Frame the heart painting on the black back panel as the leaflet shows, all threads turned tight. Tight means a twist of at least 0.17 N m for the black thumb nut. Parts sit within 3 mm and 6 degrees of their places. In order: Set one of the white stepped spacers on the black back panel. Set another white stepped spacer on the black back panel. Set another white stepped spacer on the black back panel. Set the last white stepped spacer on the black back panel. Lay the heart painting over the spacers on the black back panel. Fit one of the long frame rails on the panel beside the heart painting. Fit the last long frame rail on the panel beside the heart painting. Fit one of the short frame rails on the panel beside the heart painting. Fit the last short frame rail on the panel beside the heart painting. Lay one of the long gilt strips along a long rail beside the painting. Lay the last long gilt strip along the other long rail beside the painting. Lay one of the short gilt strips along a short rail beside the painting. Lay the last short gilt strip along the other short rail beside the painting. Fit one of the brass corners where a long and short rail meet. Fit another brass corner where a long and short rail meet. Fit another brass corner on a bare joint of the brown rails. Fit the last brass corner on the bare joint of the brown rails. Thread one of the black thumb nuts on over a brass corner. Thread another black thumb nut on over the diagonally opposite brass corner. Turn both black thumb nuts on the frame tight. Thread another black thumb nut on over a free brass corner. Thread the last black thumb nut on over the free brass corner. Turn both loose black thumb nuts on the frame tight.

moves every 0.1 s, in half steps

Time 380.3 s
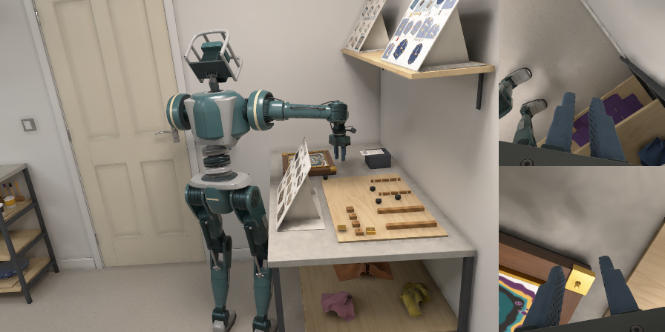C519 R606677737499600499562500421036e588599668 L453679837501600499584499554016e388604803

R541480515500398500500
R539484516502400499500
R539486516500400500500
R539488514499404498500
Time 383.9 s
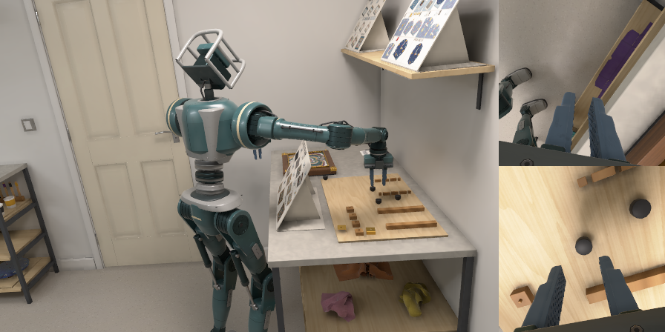C519 R621673631499600499598500482036e571600580 L499679778501600499598499522016e426604768

R503538497500494500500
R502546496500494500500
R501542499500494500500
R501524499
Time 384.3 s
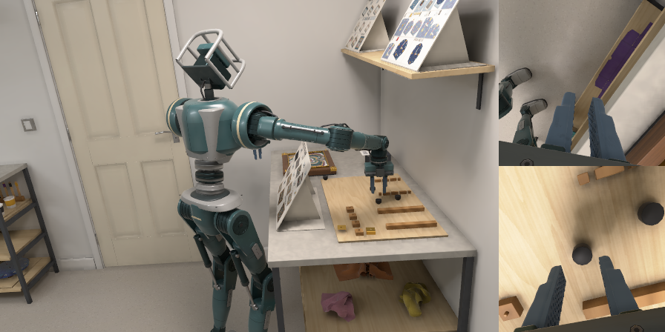C519 R621682630499600499599501486036e571602581 L499679778501600499598499522016e426604768

hold
R500500500
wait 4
R500500503
hold
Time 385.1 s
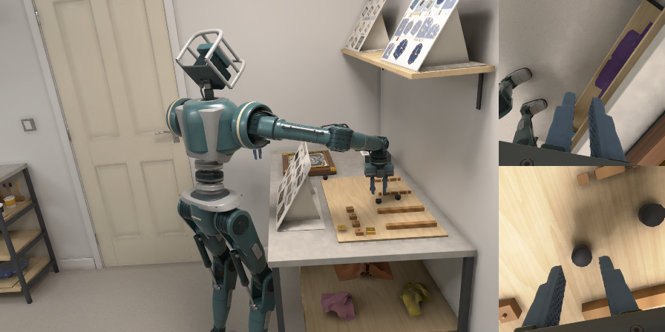C519 R621682631499600499599501486036e571603582 L499679778501600499598499522016e426604768

hold
hold
R500514500
R499528499
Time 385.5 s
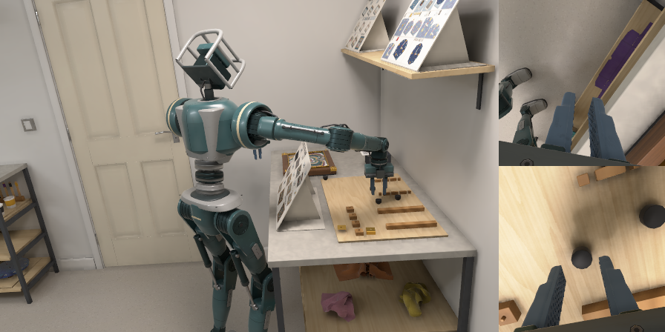C519 R621684631499600499599501486036e571603582 L499679778501600499598499522016e426604768

R499536499
R501532499
R500526500
R500518500
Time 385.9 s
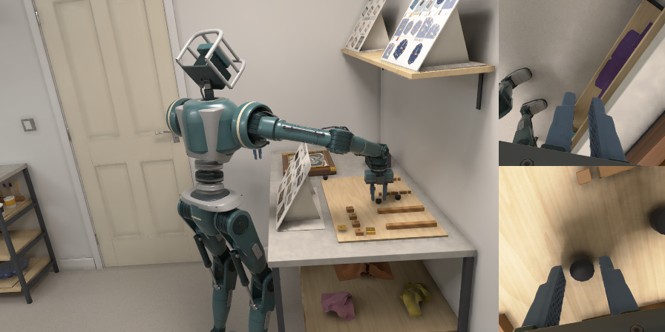C519 R621690630499600499599501486036e572605584 L499679778501600499598499522016e426604768

hold
R500504500
hold
R500502500499498499478
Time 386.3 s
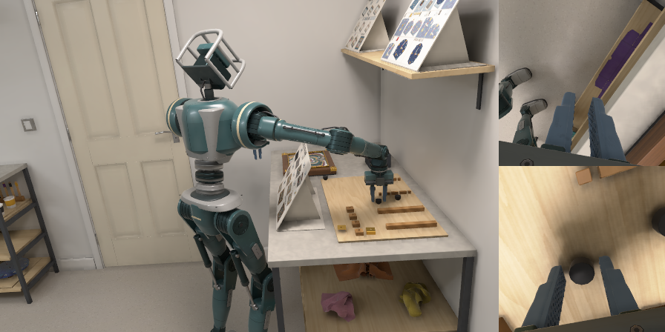C519 R621691630499600499599500487036e572606585 L499679778501600499598499522016e426604768

hold
R500500500500500500500
hold
hold
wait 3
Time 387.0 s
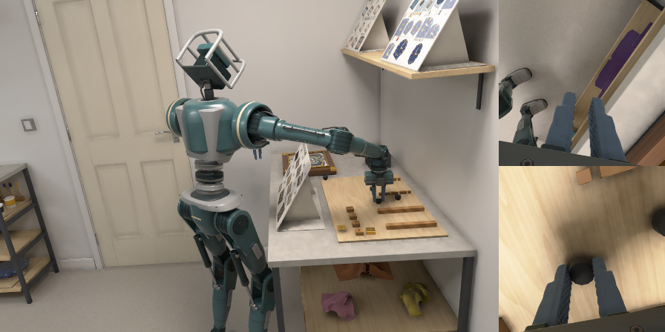C519 R621691630500600499599500487023e572606585 L499679778501600499598499522016e426604768

R500468500 L502500496500480500527
R500438500 L503500489500460500500
R500428500 L505500482500440500500
R500438500 L506500478500428500500
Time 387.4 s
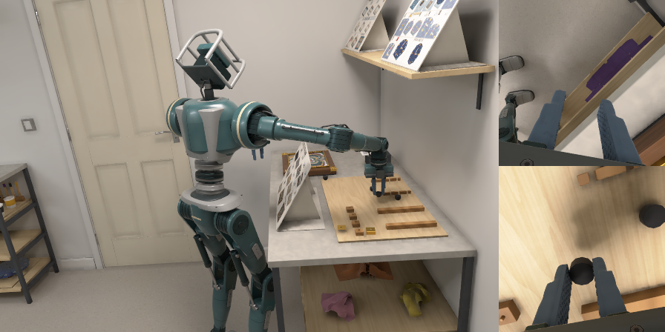C519 R621681630500600499599500487023e571602581 L499678776501600499589499546039e426604768

R500462500 L506500480500434500500
R500486500 L503500486500452500500
L502500493500474500500
hold
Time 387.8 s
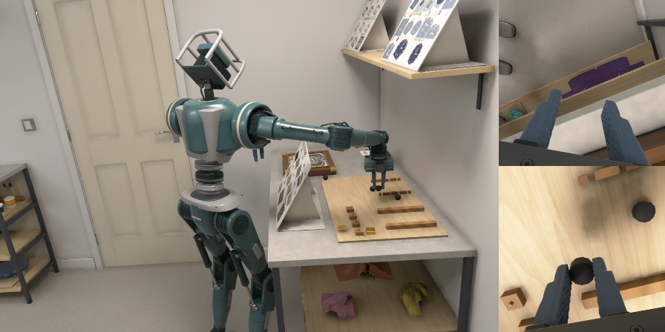C519 R621676630500600499599500487023e571601580 L500678773501600499566500575043e426605767

hold
hold
B500500499
B500500494
B500500488
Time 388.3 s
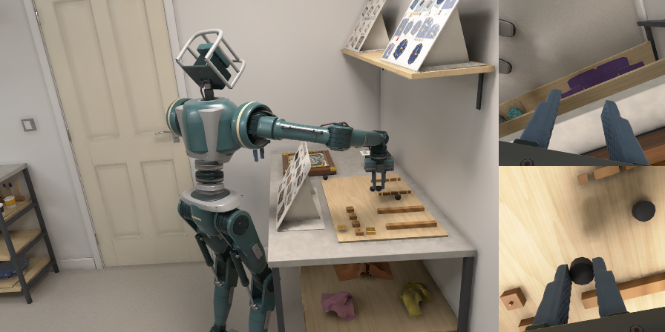C519 R621676630500600499599500486023e571601580 L501679772501600499566500575043e427605768

B500500481
B500501475
B500501468
B500501462
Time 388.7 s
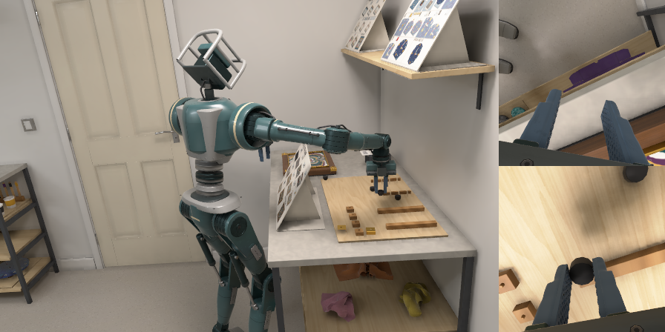C519 R620676618500600499598500479023e566601571 L510679769501600499572500570043e435605769

B500500457
R500500500 B501500451
B501501445
B500501440
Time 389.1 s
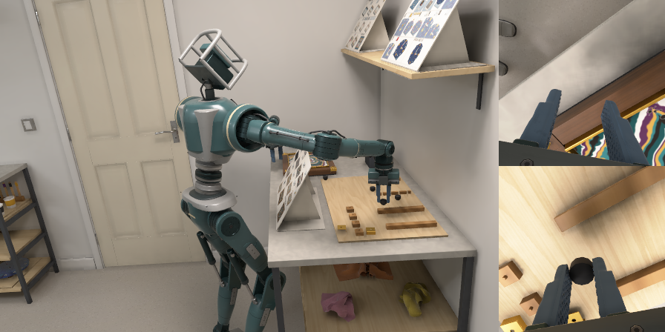C519 R615677594499600499594500466023e554601556 L527678759501600499581500559043e454605770

B500501435
B500501432
B500501428
B500501424
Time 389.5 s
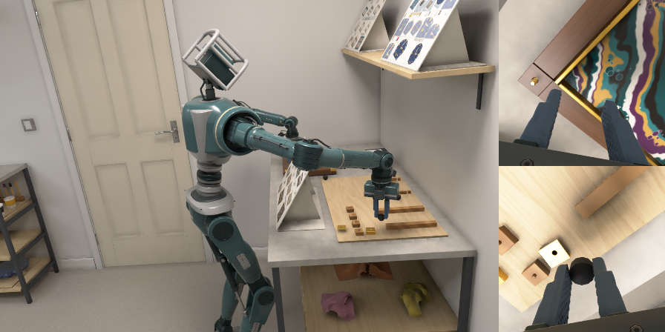C519 R601676563499600499585500448023e535601538 L548679742501600499591500542043e479605768

B500501421
B500501419
B500501417
B501501415
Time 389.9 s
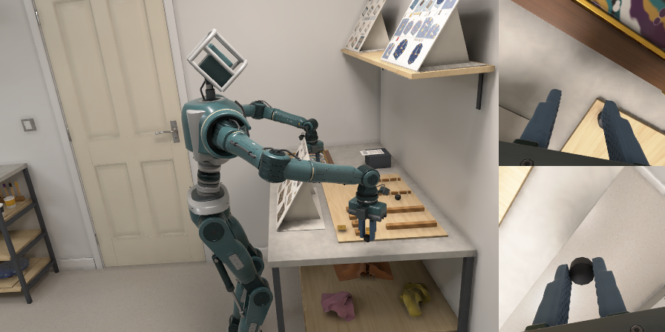C519 R577676530499600499570500429023e507601521 L569678716500600499598500519043e507605758

B501501413
B500501412
B500501412
B500501413
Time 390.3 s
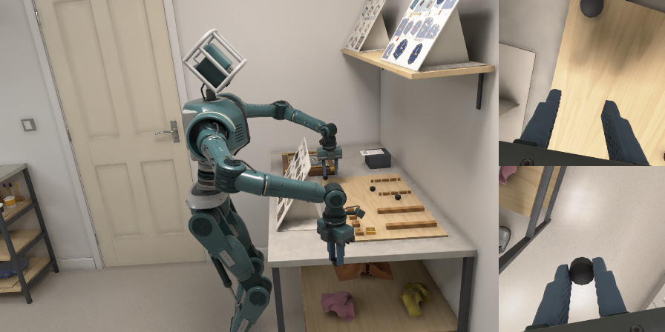C519 R544676502499600500550500413023e474601511 L583678684500600499600500493043e534605740

B500501414
B500501415
B500501417
B500501420
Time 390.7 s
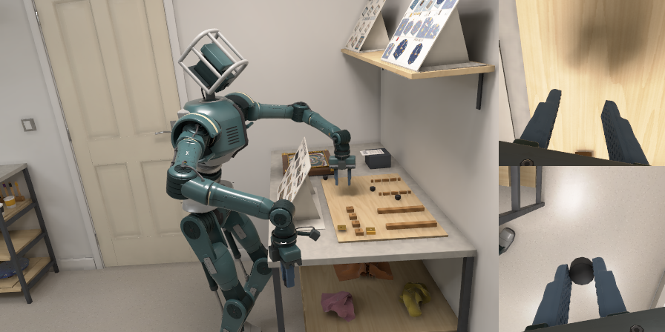C519 R506676483499600500527500404023e440601510 L589678650500600499595500469043e556605716

B500502422
B501502426
B501501429
B500500433
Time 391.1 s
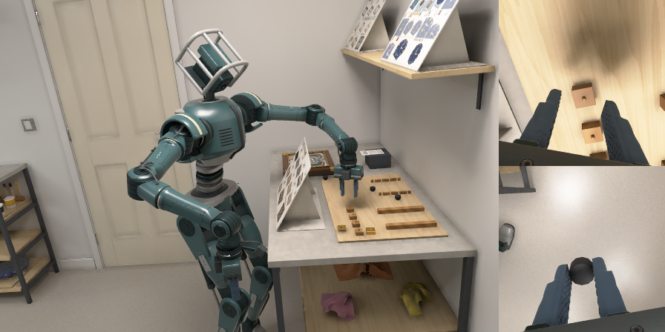C519 R469676476499600500505500400023e411601516 L587678620499600499586500448043e569605692

B500500437
B500501443
B500501448
B500501453
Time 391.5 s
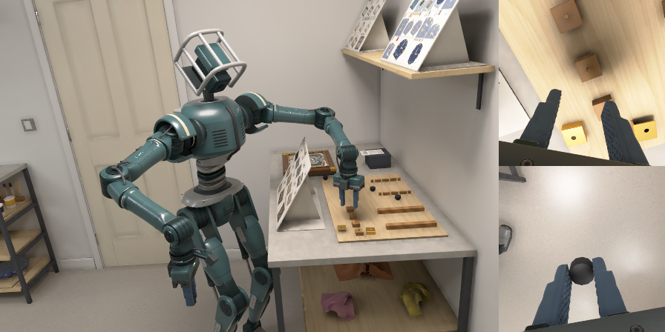C519 R439676475499600500487500401023e389601525 L581678597499600499575500434043e576605671

B500501459
B500500465
B500500471
B500500478
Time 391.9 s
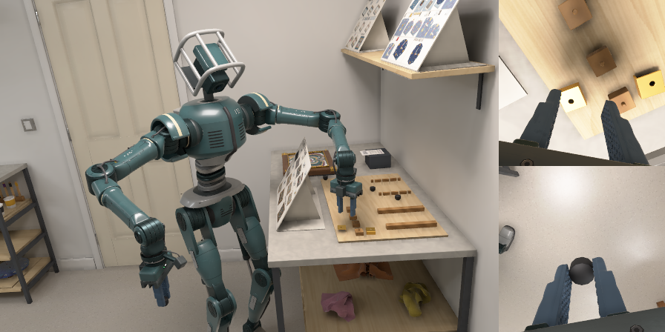C519 R421676478499600500477500403023e376601533 L575678583499600499568500427043e578605657

B500501484
B500500491
hold
hold
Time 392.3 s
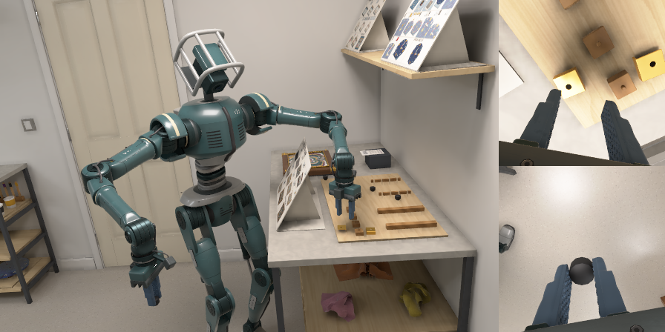C519 R416676479499600501474500404023e373601535 L573678579499600499566500424043e578605654

hold
hold
L496500502500480500500
L492502507500456500500
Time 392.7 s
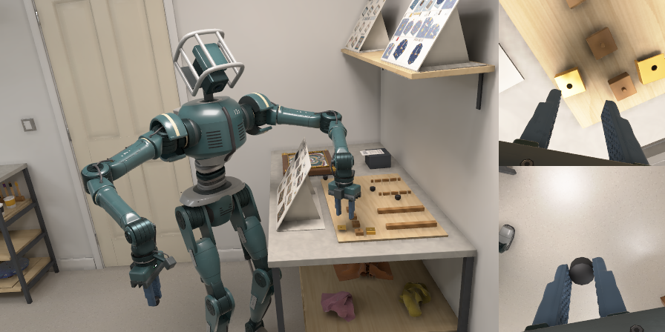C519 R416676479499600501474500404023e373601535 L573678580499600499573500431043e578605654

L488506508500434500500
L487510510500422500500
L488518508500432500500
L492524507500454500500
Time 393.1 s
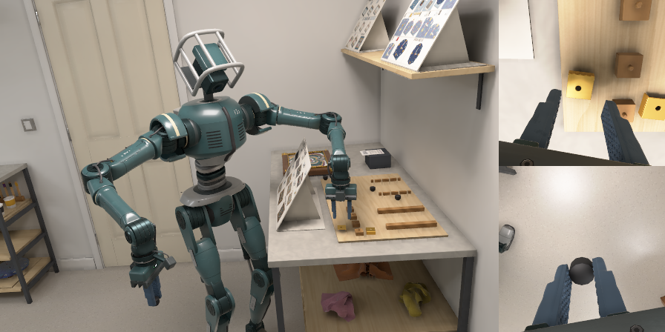C519 R416676479499600501474500404023e373601535 L570681582499600499596500474043e578607655

L495516503500478500500
hold
hold
L500500500500500500500
L501502498
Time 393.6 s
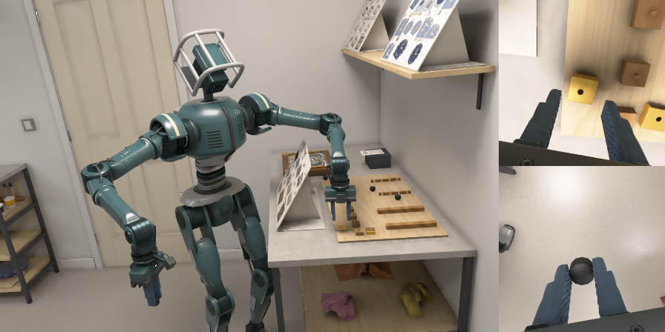C519 R416676479499600501474500404023e373601535 L570683582500600499598500480043e578608656

L501514498
L500528500
L500534500
L500532500
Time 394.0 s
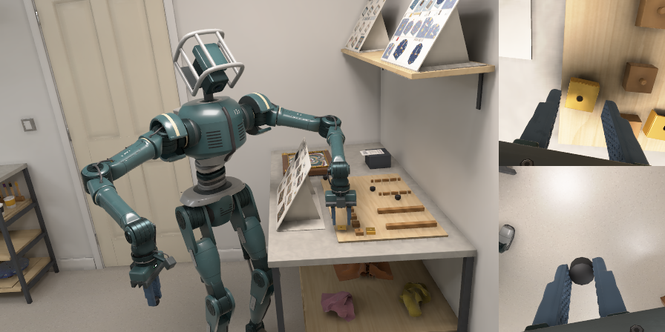C519 R416676479499600501474500404023e373601535 L570688582499600499598500480043e577610655

L500526500
L500518500500500500500
L501510498
hold
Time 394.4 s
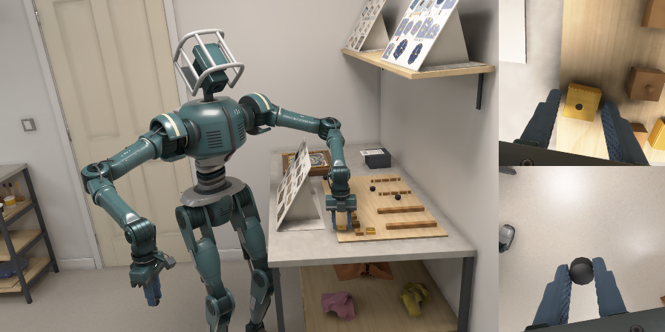C519 R416676479499600501474500404023e373601535 L570692582499600499598500480043e576612654

hold
L500500500500500500478
hold
hold
